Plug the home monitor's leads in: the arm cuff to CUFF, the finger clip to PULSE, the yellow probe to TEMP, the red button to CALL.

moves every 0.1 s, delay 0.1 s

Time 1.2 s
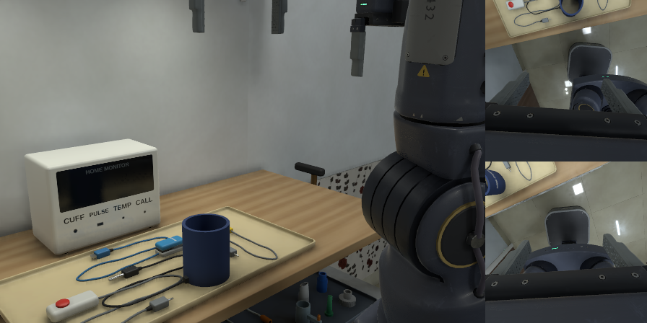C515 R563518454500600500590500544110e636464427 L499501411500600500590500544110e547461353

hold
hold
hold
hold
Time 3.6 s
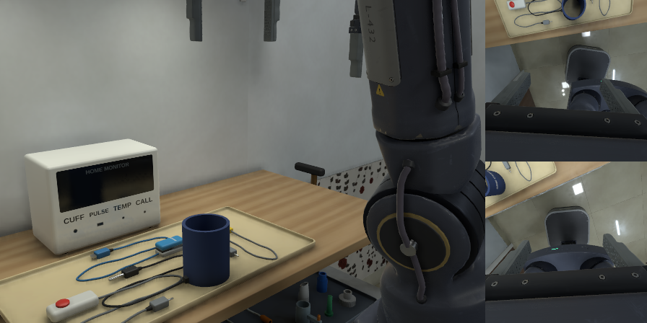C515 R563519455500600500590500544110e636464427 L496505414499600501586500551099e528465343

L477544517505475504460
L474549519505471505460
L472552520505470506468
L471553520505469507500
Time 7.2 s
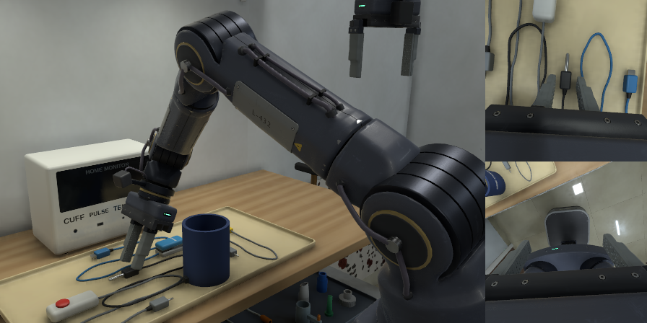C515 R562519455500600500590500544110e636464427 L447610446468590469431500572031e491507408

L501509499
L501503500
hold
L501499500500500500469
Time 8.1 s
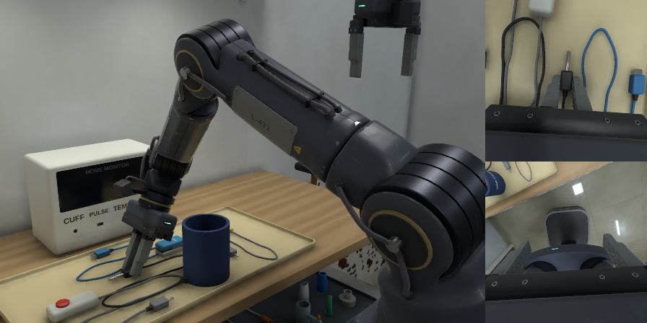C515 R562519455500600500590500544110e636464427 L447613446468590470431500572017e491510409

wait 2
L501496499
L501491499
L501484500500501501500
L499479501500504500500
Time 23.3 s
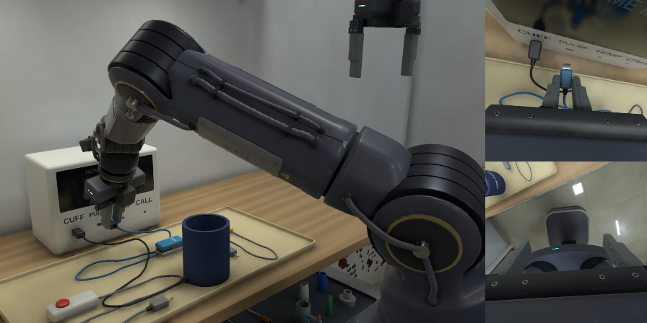C515 R562519455500600500590500544110e636464427 L431598471477590538568487572017e476512384

L497507503500508501500
L498507504
L498505503
hold
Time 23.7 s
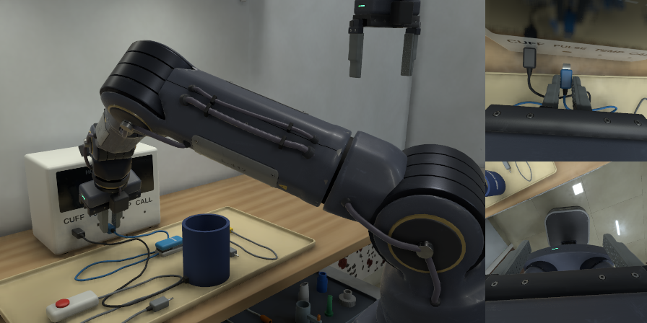C515 R562519455500600500590500544110e636464427 L430601473481590540575487565017e473518384

L501500500
hold
hold
L500498500498500501500
L499498502497500503500
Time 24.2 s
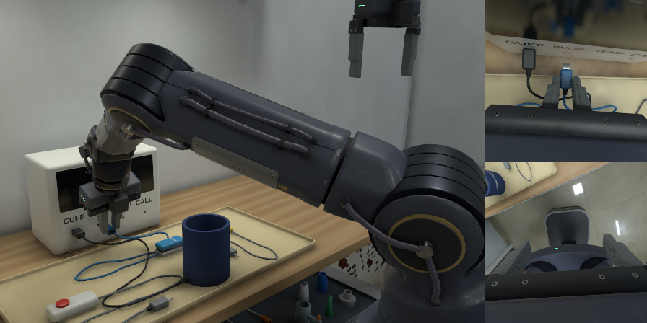C515 R562519455500600500590500544110e636464427 L430602473480590540575487565017e473519384

L498498504498500503500
L497499505499499502500
L495499505
L495499506
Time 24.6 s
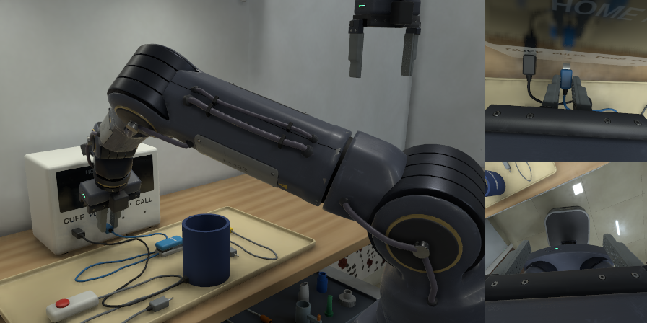C515 R562519455500600500590500544110e636464427 L428601475477590537575492566017e474519388

L496499506
L497498505501500501500
hold
hold
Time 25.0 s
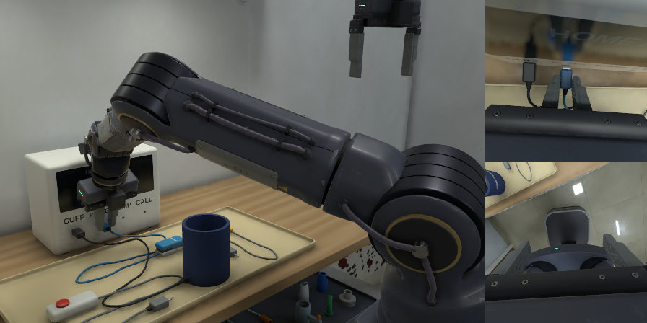C515 R563519454500600500590500544110e636464427 L426602476477590537575492566017e474521390

hold
L496499505
L494499508
L494499507
hold
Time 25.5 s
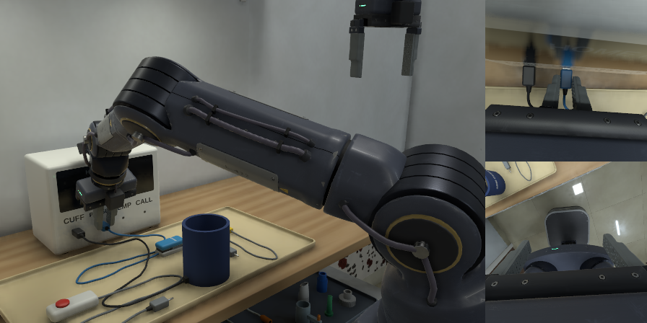C515 R563519454500600500590500544110e636464427 L425602478478590536575492566017e474523391

hold
L500498501
L501498499501500501500
L502498499
L502498499500500500500
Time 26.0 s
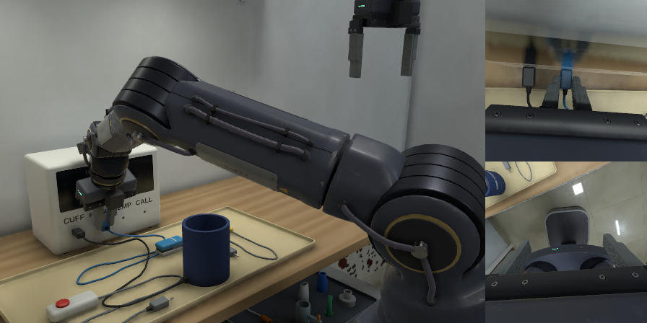C515 R562519455500600500590500544110e636465427 L425602478477590537575492566017e474522391

hold
hold
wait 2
L501498500500501500514
hold
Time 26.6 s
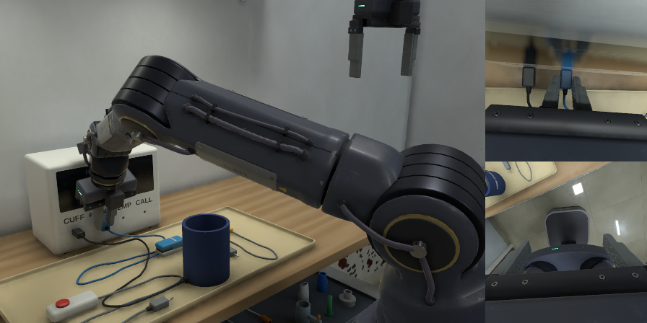C515 R562519455500600500590500544110e636464427 L425602478477590537575492566017e474522391

hold
hold
hold
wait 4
L502496499
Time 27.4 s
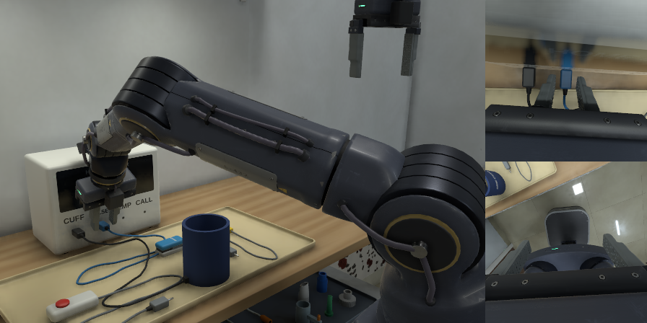C515 R562519455500600500590500544110e636464427 L425602478478590537575492565031e474522391

L502491498
L504484496
L506479495e500489492
L509478496500503500500
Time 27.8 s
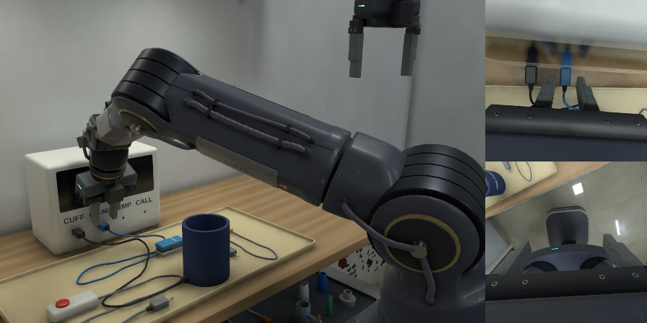C515 R562519455500600500590500544110e636464427 L426597477478590537575492566031e475520390

L511479498500507500500
L515485502500515501500
L520492507500522501500
L524497511500527501500
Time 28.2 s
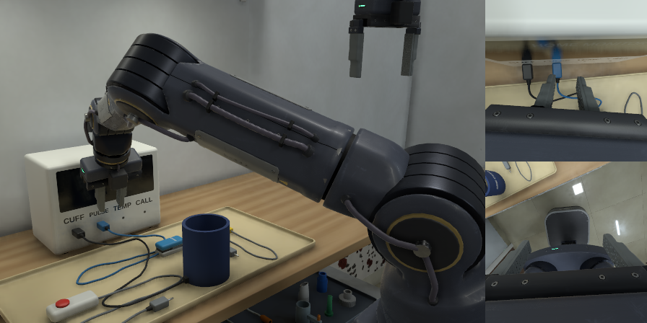C515 R562519455500600500590500544110e636464427 L431590477483590540585493553031e475516386

L526500512500529500500
L527501512500531500500
L527501511500532501500
L527501509500531501500
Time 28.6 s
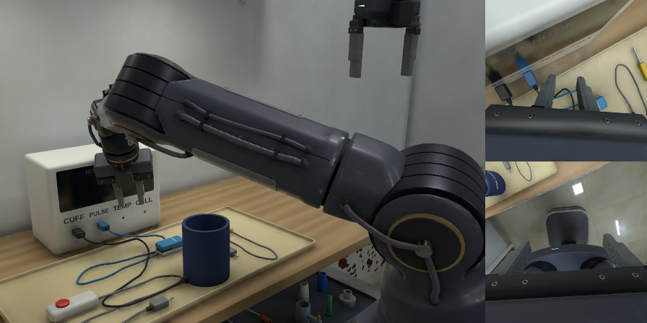C515 R562519455500600500590500544110e636464427 L441590482501590544599493513031e473521386

L527502507500532501500
L526501502500531501500e500517508
L526501499501531501500
L525501498501531501500
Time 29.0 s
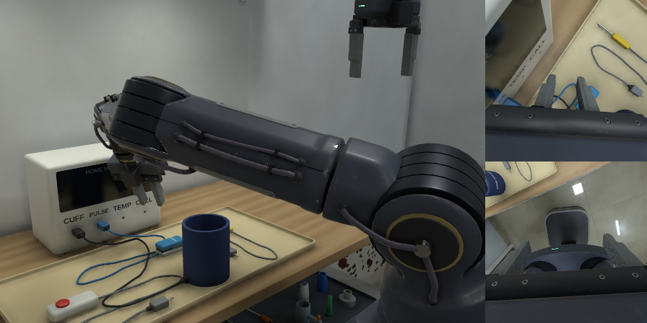C515 R562519455500600500590500544110e636464427 L454592484521590538592495461031e472529390

L526501498501531501500
L526502497500531501500
L525502496500531501500
L525501496501531500500
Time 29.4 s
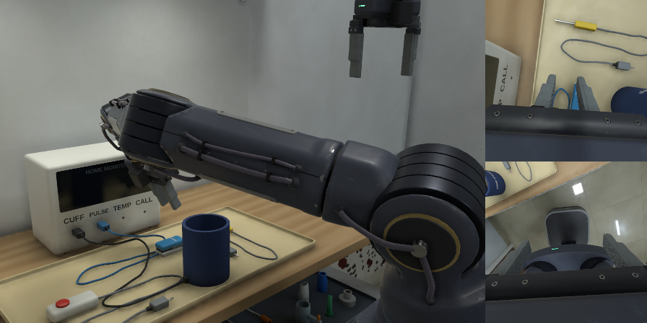C515 R562519455500600500590500544110e636464427 L463593484534590527569496428031e474532395

L525501496501531500500
L525501496501531500500
L524501495500532501500
L523502492500531501500
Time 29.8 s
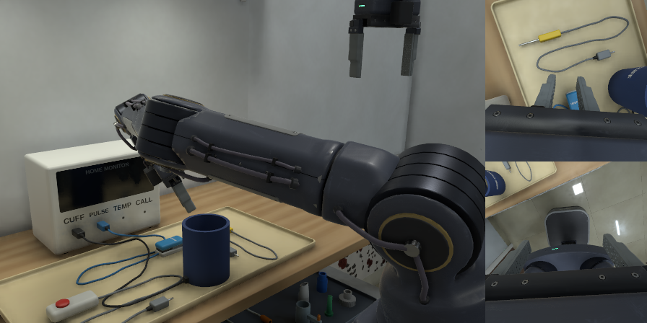C515 R562519455500600500590500544110e636464427 L473593482543590511530497405031e477534402

L523502490501531500500e508507514
L523502487501531499500
L522501485501531500500
L522501483501532500500
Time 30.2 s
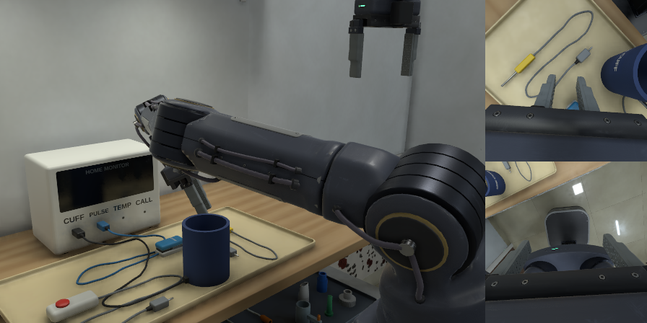C515 R562519455500600500590500544110e636464427 L482595478543590492484499401031e481536408

L521501483500531500500
L519503484500529500500
L518505485500526500500
L514509489500520499500
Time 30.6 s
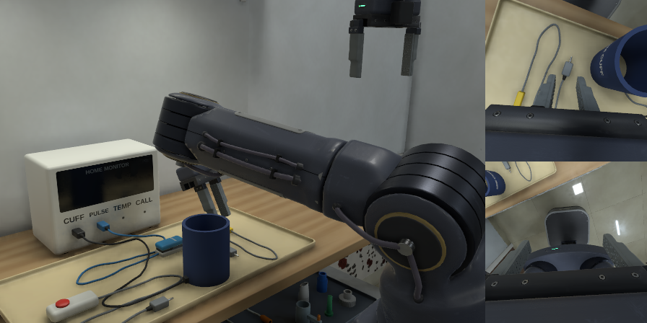C515 R563519455500600500590500544110e636464427 L490596471536590475443499418031e482534409

L509512493500513499500
L505513496500506500500
L502510498500502500500
L501505499
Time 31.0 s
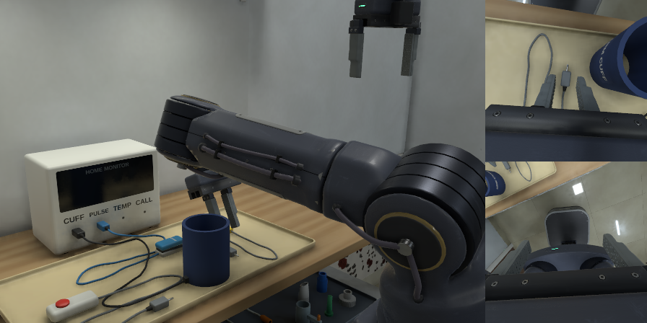C515 R563519455500600500590500544110e636464427 L494601469531590469430500429031e482535410

hold
hold
L500504499501501501500e499506501
L500510499501503501500
L501517499501503500500
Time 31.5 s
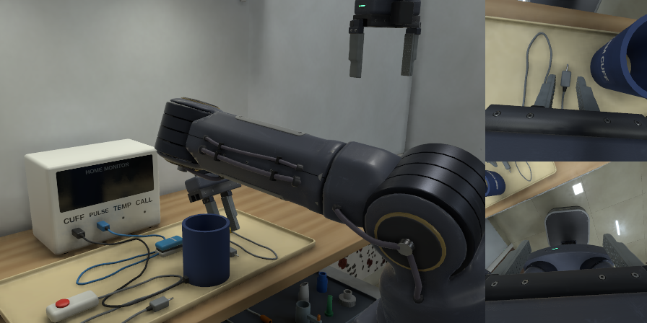C515 R563519455500600500590500544110e636464427 L493603469531590469430500429031e482537410

L501520500501502500500
L501519500
L501514499
hold
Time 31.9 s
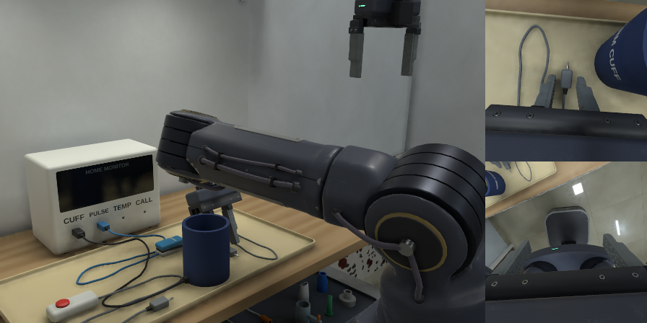C515 R563519455500600500590500544110e636464427 L493611469530590469427500431031e482541411

L500501499
L500499500
L501499500500500500469
hold
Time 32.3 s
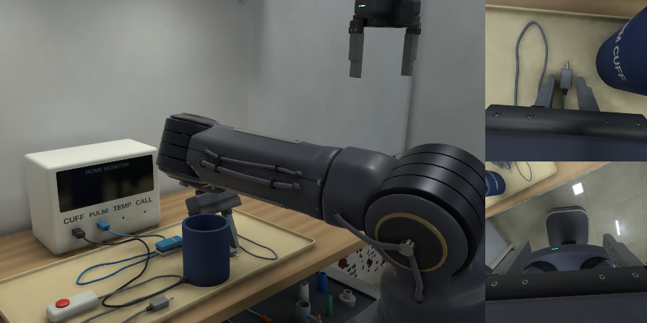C515 R563519455500600500590500544110e636464427 L493612469530590469427501431031e482542411

L501499499
hold
hold
hold
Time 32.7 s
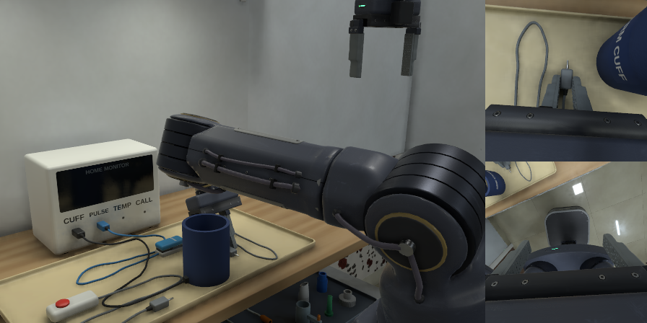C515 R563519455500600500590500544110e636464427 L493612469530590469427501431017e482542411

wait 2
L501496499
L501491499
L500485500500499500500
L500481500500497500500
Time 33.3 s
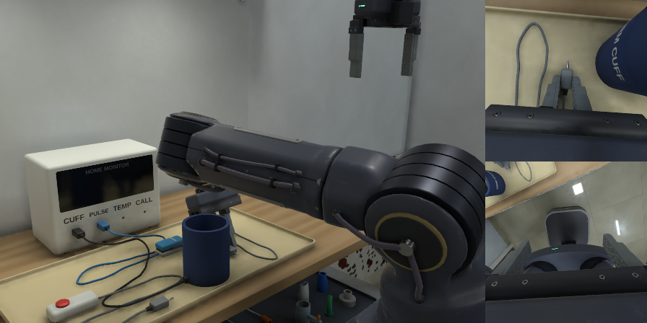C515 R563519455500600500590500544110e636464427 L493610469530590469427500431017e482540411

L498480501500493500500
L495482501500487500500
L492485502500481500500
L489487503500476500500e492497488
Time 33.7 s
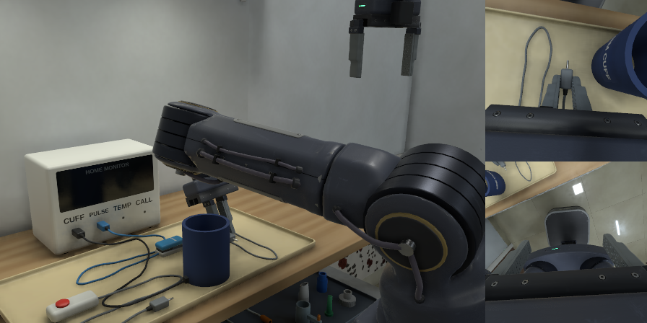C515 R563519455500600500590500544110e636464427 L492603470534590473438500422017e480536408

L488488504500473500500e491498487
L488489504500472500500e490499485
L489490504500473500500
L488490504500474500500
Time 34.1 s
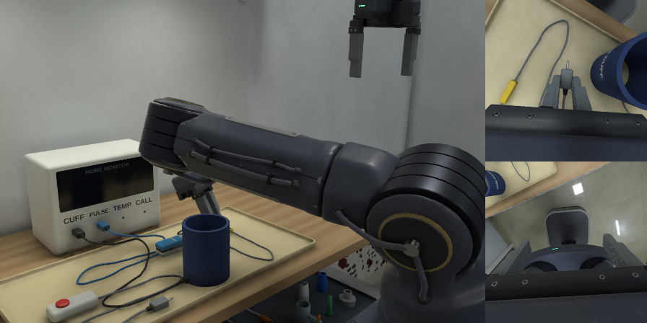C515 R562519455500600500590500544110e636464427 L487598471541590486468500405017e477535403

L487490504500473500500
L488492504500473500500
L487495504500473500500
L486496504500473500500
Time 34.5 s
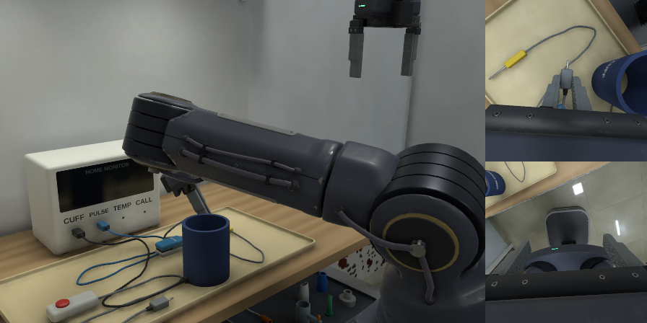C515 R562519455500600500590500544110e636464427 L481595473543590503507500400017e474532396

L486497505500473500500
L486497505500472500500
L486497504500473501500e496493484
L486497503500473501500e496494485
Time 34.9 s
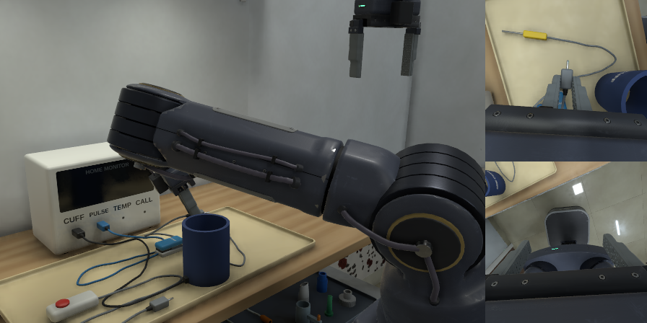C515 R562519455500600500590500544110e636464427 L475594475539590520546499411017e472529389

L485497504501473500500
L485497504501473500500
L484497503500472500500
L485497503500473500500
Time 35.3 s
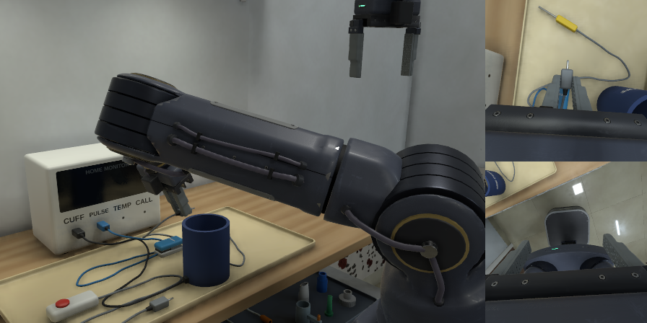C515 R562519455500600500590500544110e636464427 L468593477528590534577500436017e471525382

L484497503500473500500
L484498502500473500500
L484499502500472500500
L485500502500473500500
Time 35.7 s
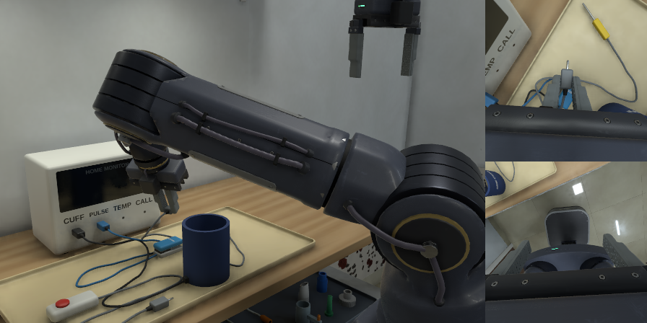C515 R562519455500600500590500544110e636464427 L461593478513590542596499472017e472519380

L485502502500473500500e507488507
L484504501500472500500e508488510
L484504501500473501500e509489513
L484504501500473501500e510490516
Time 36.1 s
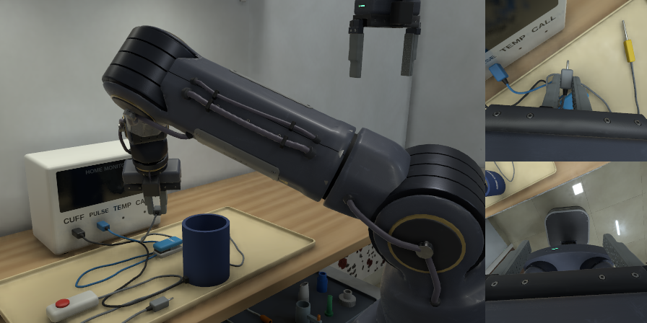C515 R562519455500600500590500544110e636464427 L454594479496590543599499512017e475513383

L485506500500472500500e511492519
L484506500500473500500e511494520
L486506501500476500500e510498520
L488508502500480500500e508503519
